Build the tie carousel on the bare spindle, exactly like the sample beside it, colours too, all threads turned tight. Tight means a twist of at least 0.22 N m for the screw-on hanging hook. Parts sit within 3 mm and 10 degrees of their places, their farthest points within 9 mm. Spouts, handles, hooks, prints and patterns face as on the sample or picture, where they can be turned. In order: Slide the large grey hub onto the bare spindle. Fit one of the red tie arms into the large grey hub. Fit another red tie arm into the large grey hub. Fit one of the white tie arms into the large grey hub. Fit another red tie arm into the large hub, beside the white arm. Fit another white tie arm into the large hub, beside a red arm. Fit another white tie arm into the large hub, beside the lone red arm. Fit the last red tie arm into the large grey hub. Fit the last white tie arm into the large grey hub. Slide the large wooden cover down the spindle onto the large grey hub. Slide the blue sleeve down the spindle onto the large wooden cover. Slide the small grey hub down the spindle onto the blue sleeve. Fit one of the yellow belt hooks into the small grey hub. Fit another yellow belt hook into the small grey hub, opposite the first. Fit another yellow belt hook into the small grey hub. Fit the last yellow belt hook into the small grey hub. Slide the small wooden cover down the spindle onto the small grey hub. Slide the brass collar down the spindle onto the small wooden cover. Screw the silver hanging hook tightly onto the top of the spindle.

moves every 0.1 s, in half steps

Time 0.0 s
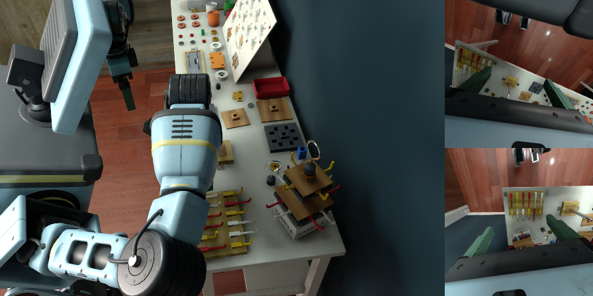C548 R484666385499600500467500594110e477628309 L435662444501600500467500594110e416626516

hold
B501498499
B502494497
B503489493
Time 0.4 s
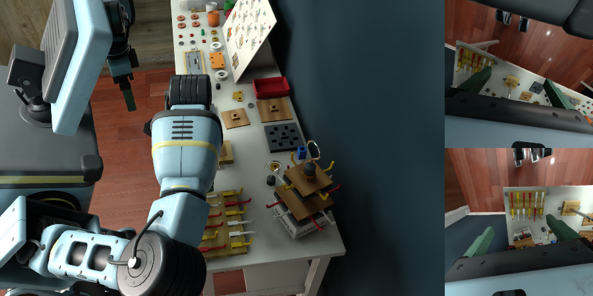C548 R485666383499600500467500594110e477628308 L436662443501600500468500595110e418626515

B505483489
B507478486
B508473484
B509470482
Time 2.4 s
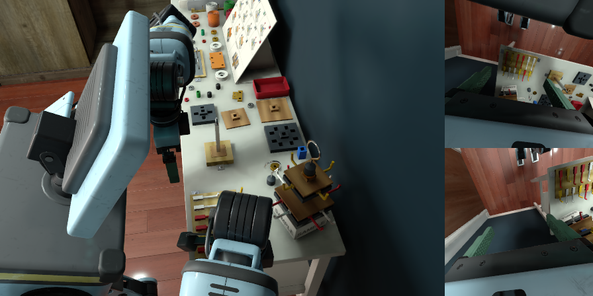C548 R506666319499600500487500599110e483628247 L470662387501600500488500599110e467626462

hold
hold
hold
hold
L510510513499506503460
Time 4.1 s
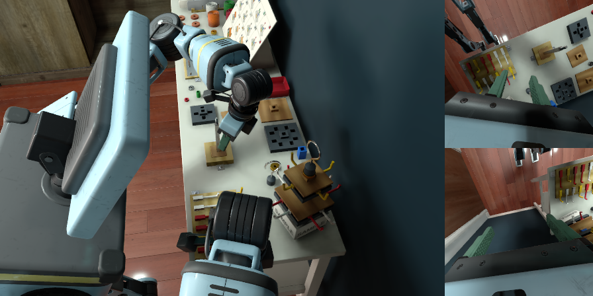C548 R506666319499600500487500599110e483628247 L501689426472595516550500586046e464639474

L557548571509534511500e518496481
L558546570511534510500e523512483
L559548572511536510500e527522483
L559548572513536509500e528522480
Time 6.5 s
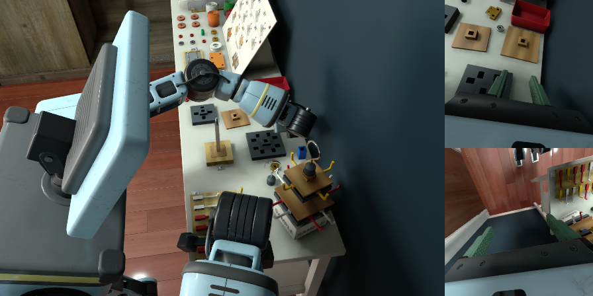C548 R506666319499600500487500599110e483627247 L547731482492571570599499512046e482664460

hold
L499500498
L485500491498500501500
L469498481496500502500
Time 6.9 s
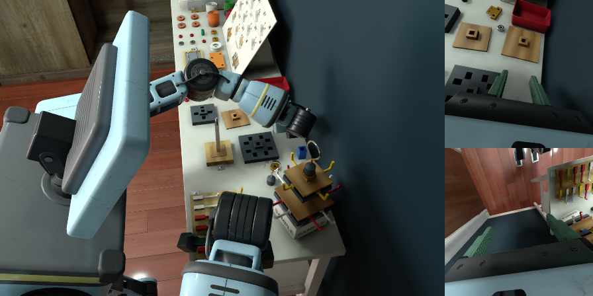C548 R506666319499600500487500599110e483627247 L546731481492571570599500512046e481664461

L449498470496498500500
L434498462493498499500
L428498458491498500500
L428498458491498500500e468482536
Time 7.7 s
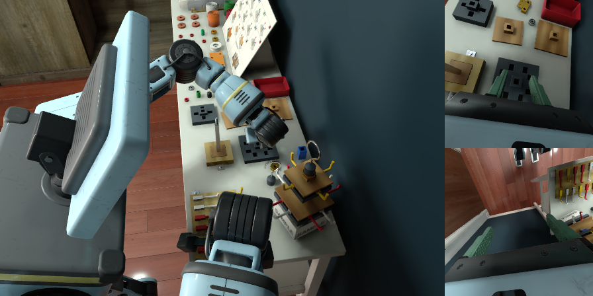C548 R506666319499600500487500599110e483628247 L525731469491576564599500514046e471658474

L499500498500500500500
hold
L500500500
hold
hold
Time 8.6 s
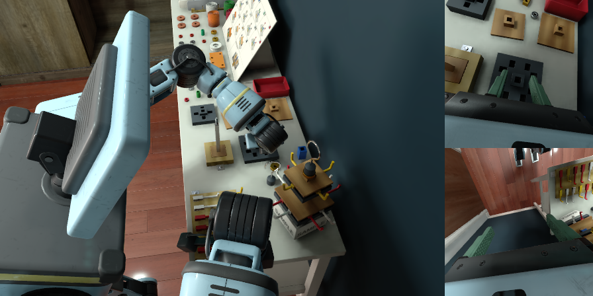C548 R506666319499600500487500599110e483627247 L525738469491576564599500514046e472661473

L500522500
L498508501
hold
hold
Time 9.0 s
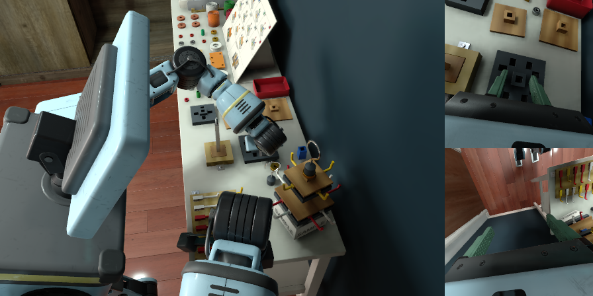C548 R506666319499600500487500599110e483627247 L525740469491576564599499514046e472663473

L500500500500500500460
L500500500500500500460
L500500500500500500460
L500500500500500500472
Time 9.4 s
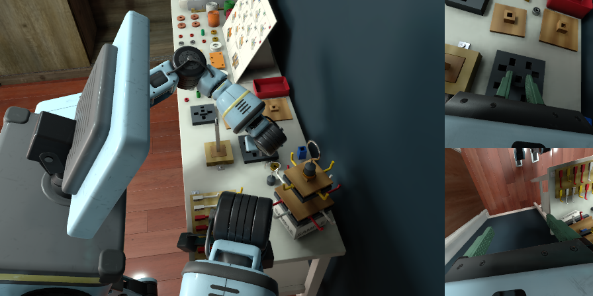C548 R506666319499600500487500599110e483627247 L525740469491576564599499514028e472663473

hold
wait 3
L500482500
L500460500
L496434500e488462508
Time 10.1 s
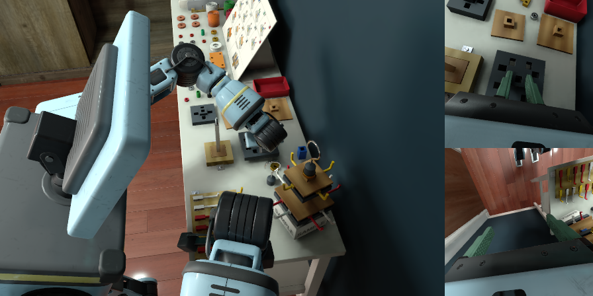C548 R506666319499600500487500599110e483628247 L525734469491577564599499514027e471661473

L490416498e483452510
L485402496e477450513
L480400496e474452514
L478400495e469454514
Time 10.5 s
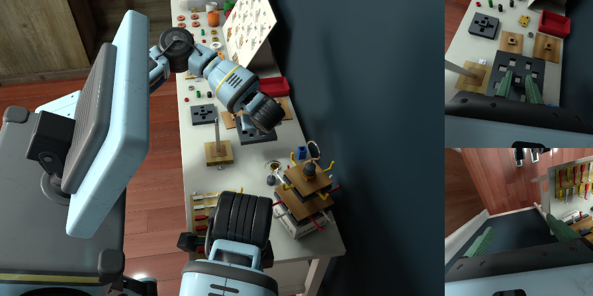C548 R506666319499600500487500599110e483627246 L521713468492577564599499514027e466650476

L472404495e467458515
L462410493501502502500e464462517
L452410491e458452515
L431438488e452452515
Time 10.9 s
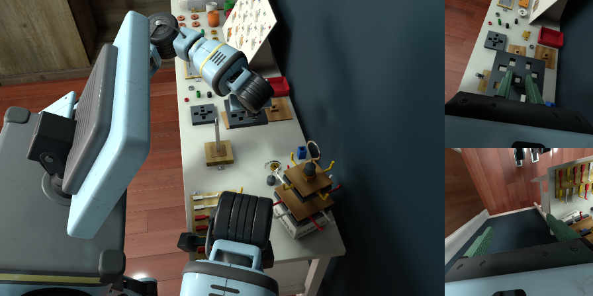C548 R506666319499600500487500599110e483628247 L512694467493576564599499513027e458641480

L415462486e445470525
L409484484e450492530
L416498485500500500500e459504525
L442514489e473508519
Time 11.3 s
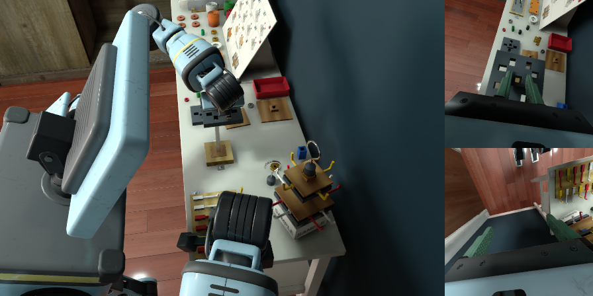C548 R506666319499600500487500599110e483627247 L494691464493576564599498512027e448637485

L469526494
L488518497
hold
hold
hold
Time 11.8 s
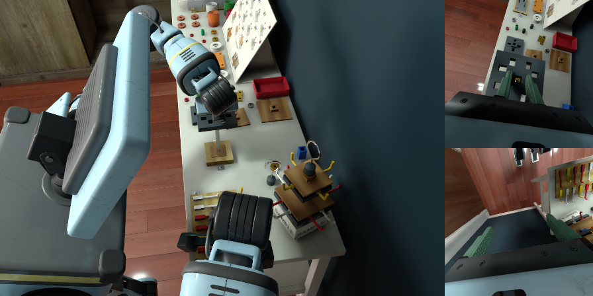C548 R506666319499600500487500599110e483628247 L491694463493576564599499513027e446639487

hold
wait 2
L500502500
L499506498
L501508497500502500500
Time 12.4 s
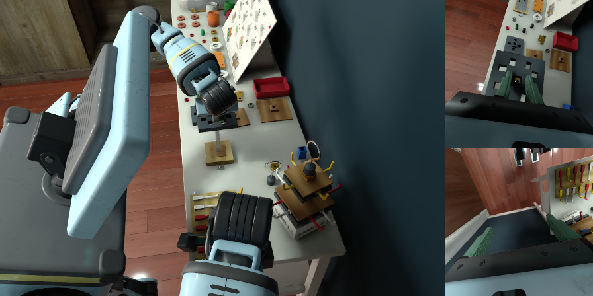C548 R506666319499600500487500599110e483628247 L491695463493576564599499513027e446639487

L502508499
L500510500
L500510500
L500510500
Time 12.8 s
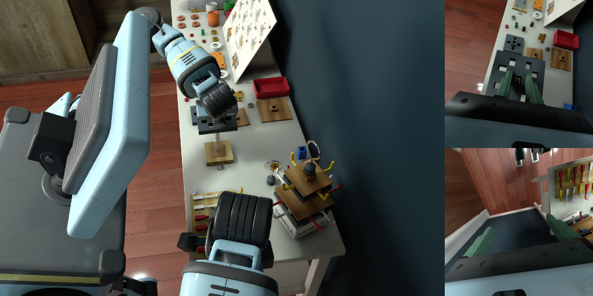C548 R506666319499600500487500599110e483628247 L491698463493576564599499512027e447640487

L500508500
L500508500
L500510500
L499510498
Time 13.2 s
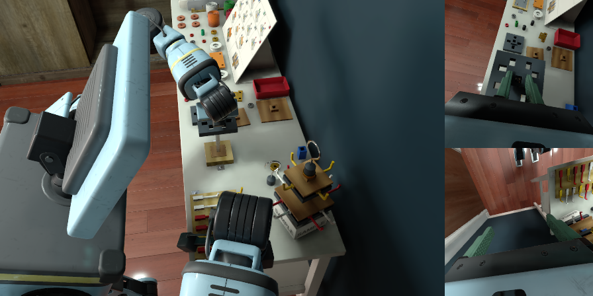C548 R506666319499600500487500599110e483628247 L491700463493576564599499512027e447641487

L499510498
L500510500
L500510500
L500508500
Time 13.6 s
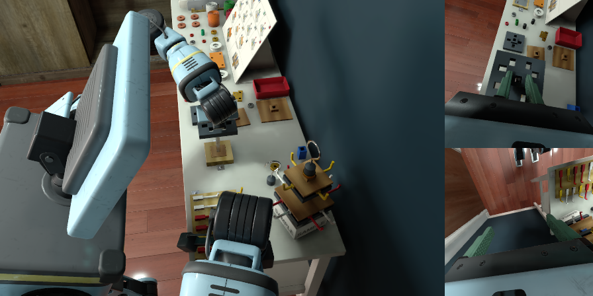C548 R506666319499600500487500599110e483628247 L491702463493576564599499512027e448642487

L500508500
L500510500
L500510500
L500506500
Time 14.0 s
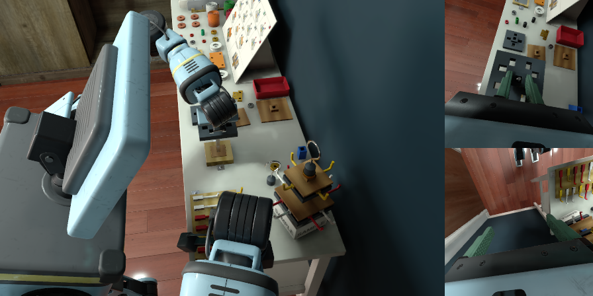C548 R506666319499600500487500599110e483628247 L491704463493576564599499512027e449643487

L499502498
hold
hold
hold
L500518500
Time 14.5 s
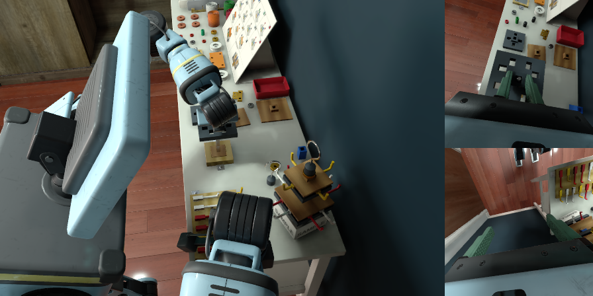C548 R506666319499600500487500599110e483628247 L491705463493576564599499512027e449643487

L500536500
L500550500e515514495
L500556500e517518494
L499560498e516520497
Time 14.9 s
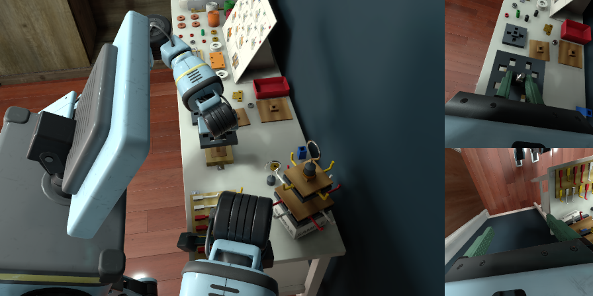C548 R506666319499600500487500599110e483628247 L491715463493576564599499512027e452647487

L500560500
L500558500
L500556500
L500550500
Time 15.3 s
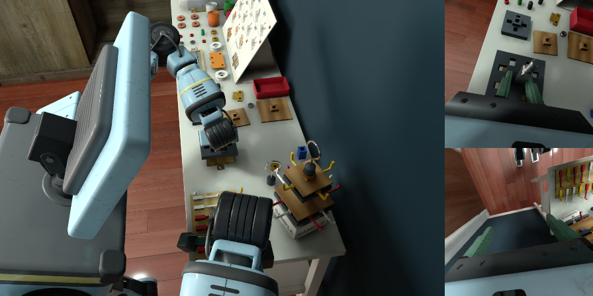C548 R506666319499600500487500599110e483628247 L491728463493576564599499512027e455652486

L500540500
L499526498
L499514498
L500506500
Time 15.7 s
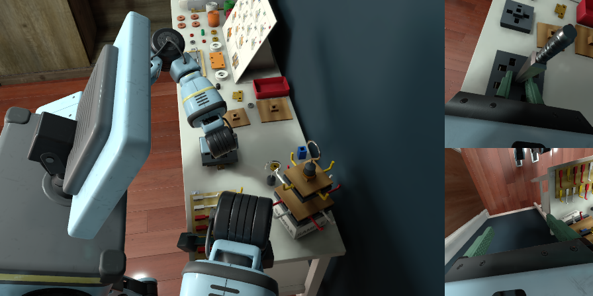C548 R506666319499600500487500599110e483628247 L491734463493577564599499512027e457656485

hold
hold
L500500500
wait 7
L500500500500500500518
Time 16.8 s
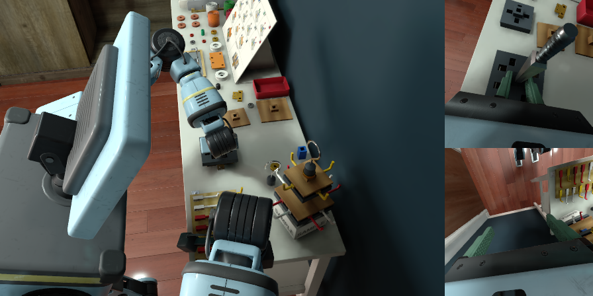C548 R506666319499600500487500599110e483628247 L491734463493577564599499512027e457656485

hold
hold
hold
hold
L501490493
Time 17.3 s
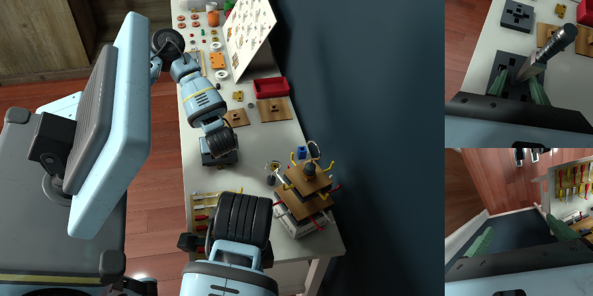C548 R506666319499600500487500599110e483628247 L491734463493577564599499512045e457656485

L502476481
L502462462498496501500
L501454445497490499500
L496464438496480500500
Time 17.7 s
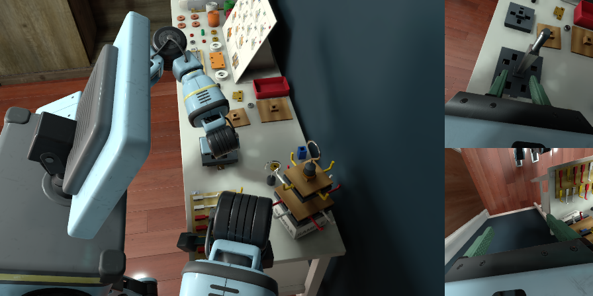C548 R506666319499600500487500599110e483628247 L492727455491577563599499515045e461653482

L491484442493470499500
L489500448490464498500
L487502449490464498477e523500478
L487502449492464497500
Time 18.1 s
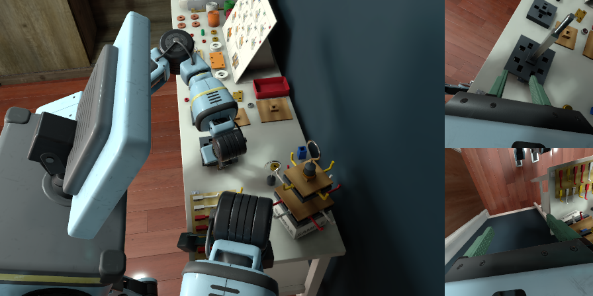C548 R506666319499600500487500599110e483628247 L489725443478581554592499539043e467652477

L487502449491464495500
L487502449491464495500
L489502448491464495500
L489502448493464494500
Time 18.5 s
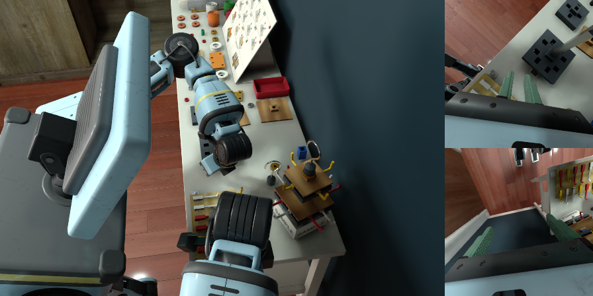C548 R506666319499600500487500599110e483628247 L487725433469585543580499559022e470653474

L489504448493464494500
L488504446493464494500e510498489
L491502447494464492500
L491500447494466492500
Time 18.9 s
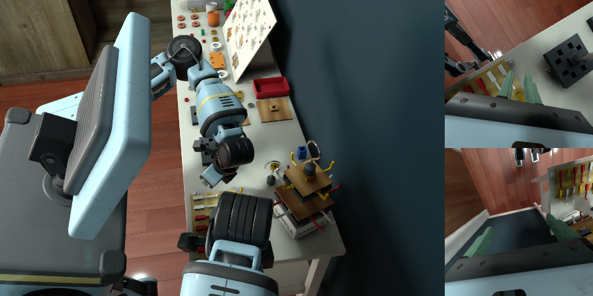C548 R506666319499600500487500599110e483628247 L484726421463588529561499579022e472654471

L491502447494466492500
L492504449496464491500
L494502448496464491500
L491502447497464493500
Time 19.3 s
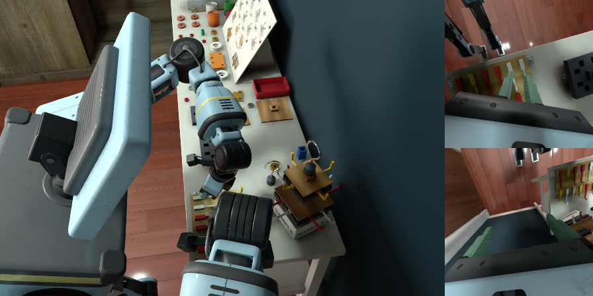C548 R506666319499600500487500599110e483628247 L482727409463592515535499594022e474654469

L492502449497464493500
L494502448496464491500
L494502448498464490500e509488485
L493504451498466492500
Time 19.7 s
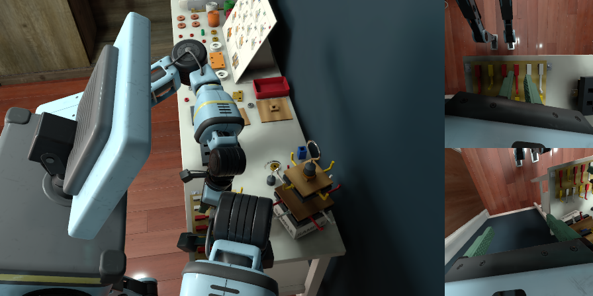C548 R506666319499600500487500599110e483628247 L481727398466594504512500599022e476653466

L495506452500468491500
L497518464499474494500
L497528479498486496500
L498526492499494498500
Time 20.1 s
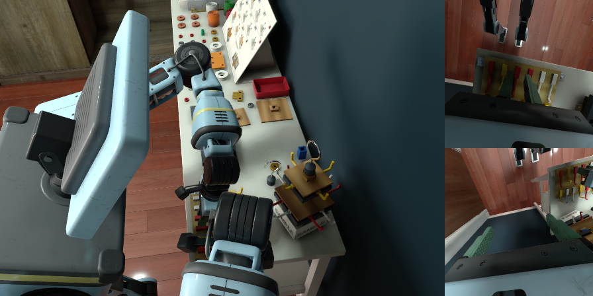C548 R506666319499600500487500599110e483627246 L480731389471596497490500599022e479654463

L499512498
hold
hold
hold
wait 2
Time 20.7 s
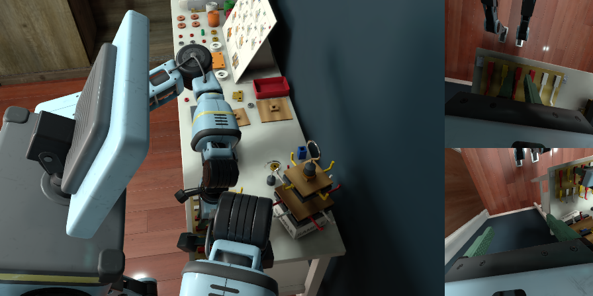C548 R506666319499600500487500599110e483627246 L480732389472596497489500599022e479655463

L503518501
L503534501
L501538502
L501534502
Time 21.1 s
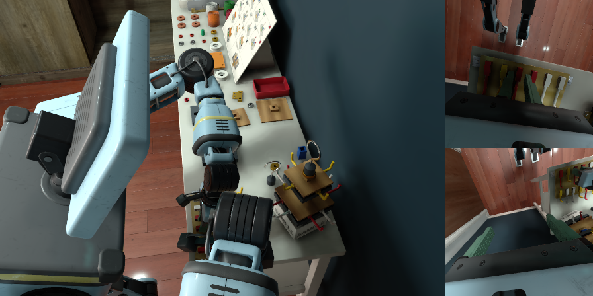C548 R506666319499600500487500599110e483627246 L480738389472596497489500599022e480658462

L501522502
L500508500
hold
L500500500500498500477
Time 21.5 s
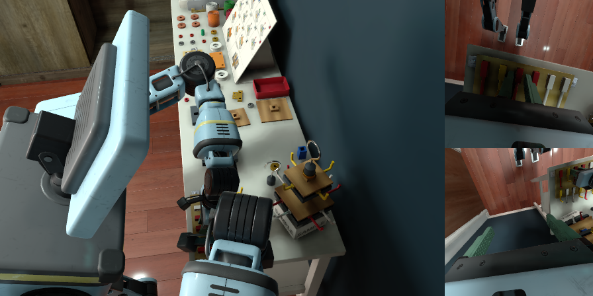C548 R506666319499600500487500599110e483627246 L480741389472596497489500599022e480660462

hold
L500500500
hold
hold
hold
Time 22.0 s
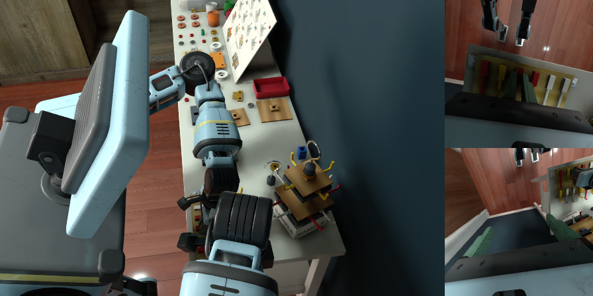C548 R506666319499600500487500599110e483627246 L480741389472596496488500599011e480660462

L500478500
L499458503500502500500e494470505
L501448517500512500500
L503450531501522502500
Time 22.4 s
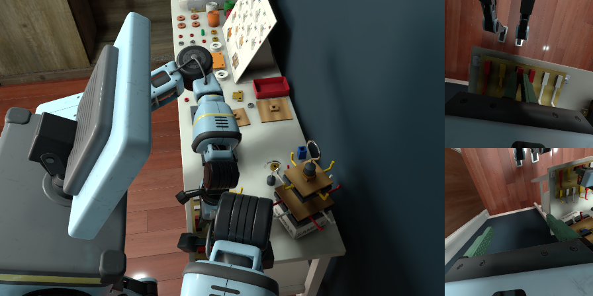C548 R506667319499600500487500599110e483628247 L480734391472596498492500600011e478656464

L506464541500532500500
L505486548500536500500
L504494553500538500500
L506494552500540500500
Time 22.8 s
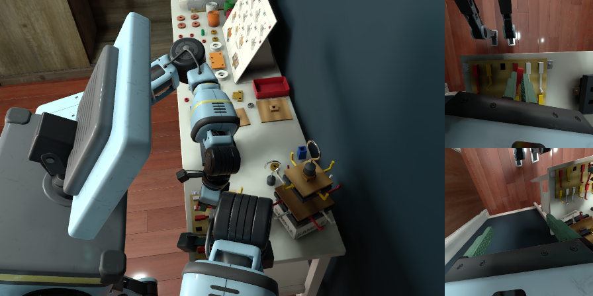C548 R506666319499600500487500599110e483628247 L481728401472596505518500598011e474654470

L506494552502540499500e481492520
L506496552502538499500e479488521
L506496552500538500500
L506496552501538502500
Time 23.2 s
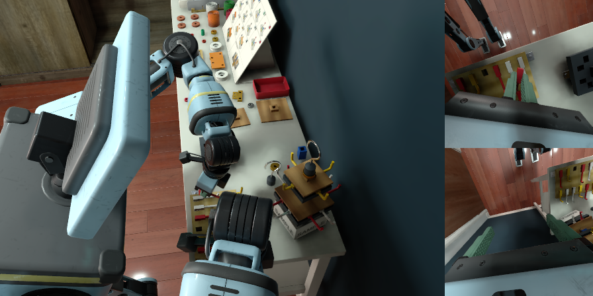C548 R506666319499600500487500599110e483628247 L482728411474596512542500591011e469653475

L506494552502538499500
L506494552502540499500
L508494551500540500500
L508494551500538500500
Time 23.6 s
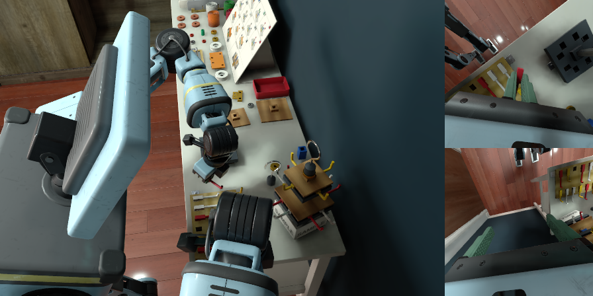C548 R506666319499600500487500599110e483628247 L484726422479596520567499574011e463653480

L506496552500538500500
L505496550500538500500e467498524
L507494549502538499500e466496522
L510492550502538499500e462496524
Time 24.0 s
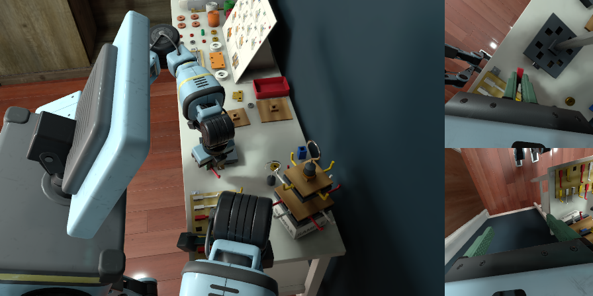C548 R506666319499600500487500599110e483627247 L486725435487596525587499549011e455653486

L508496551501540502500
L507494549500540500500
L506498548500536500500
L506506541500532500500
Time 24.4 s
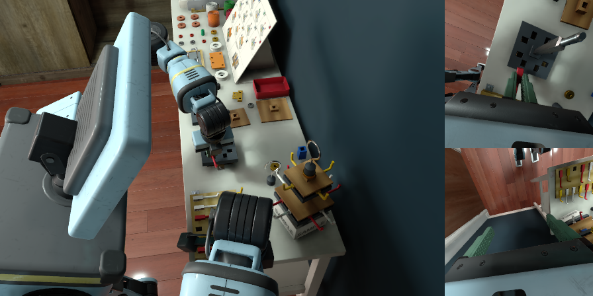C548 R506666319499600500487500599110e483628247 L487724446494596528597500522011e446654491

L505522526502522499500
L503534512502510499500
L502526504
hold
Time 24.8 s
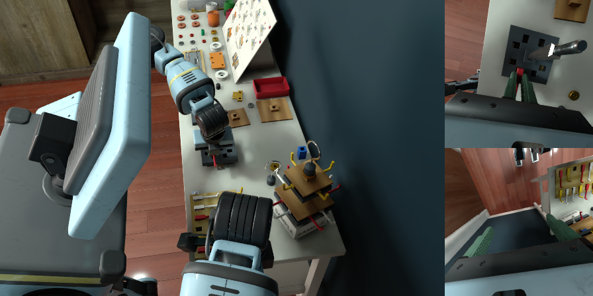C548 R506666319499600500487500599110e483628247 L488729450497595530599499512011e444657493

hold
hold
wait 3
L500502500
L500506500
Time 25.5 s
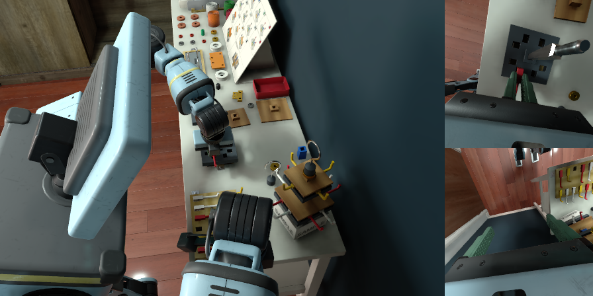C548 R506666319499600500487500599110e483628247 L488729450497596530599499512011e444657493

L500510500
L500512500
L499512498
L499510498
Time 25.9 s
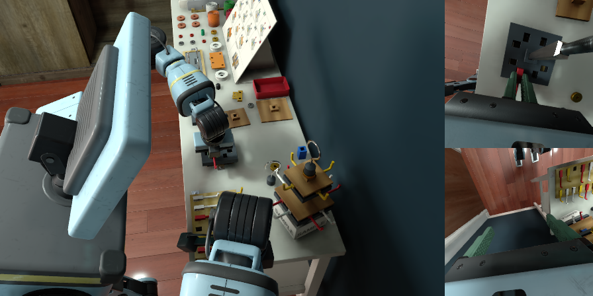C548 R506666319499600500487500599110e483628247 L488732449497595530599499512011e445658493

L500510500
L500510500
L500510500
L500510500
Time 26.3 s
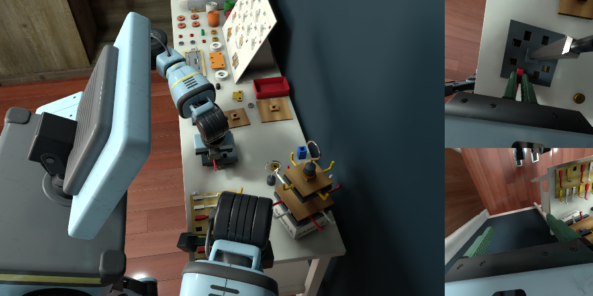C548 R506666319499600500487500599110e483628247 L488734449497596529599499512011e445659493

L500508500
hold
hold
hold
L500500500500500500512
